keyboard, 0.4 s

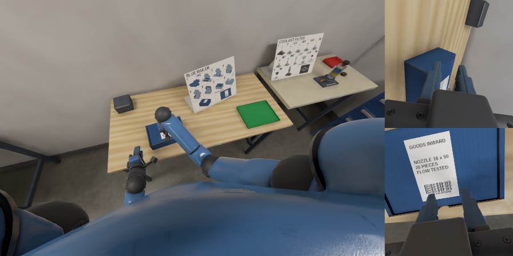R -144 701 378, -5 99 15, 94 0 34, 40. L -298 683 244, -30 47 83, -16 -88 44, 26. Base. Head -10 60. Camera 826, 0 87 50, 100 0 0

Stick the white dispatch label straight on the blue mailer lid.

R> d81 r21 w17 i8 j3 L> z14
